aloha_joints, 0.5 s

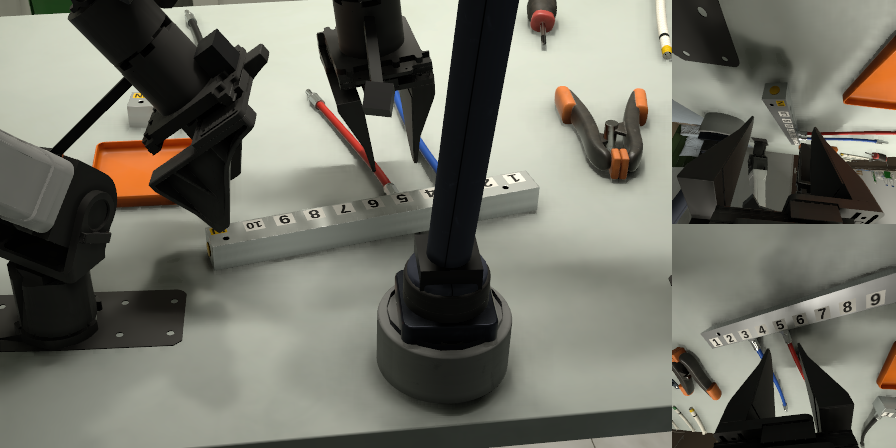R joints 63 29 82 73 96 56, 207 22 58, 6 -13 -99, -12 98 -13, 35. L joints 32 -44 149 55 57 -57, 152 171 58, -5 -61 -79, 100 -9 1, 75. Camera -638 103 578, 82 -3 -58, -4 -100 -1
[0.558, -0.771, 2.603, 0.964, 0.998, -1.003, 1.00, 1.093, 0.510, 1.434, 1.282, 1.682, 0.970, 0.47]

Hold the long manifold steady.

[0.564, -0.783, 2.616, 0.953, 0.989, -1.003, 1.00, 1.097, 0.515, 1.434, 1.282, 1.682, 0.975, 0.31]
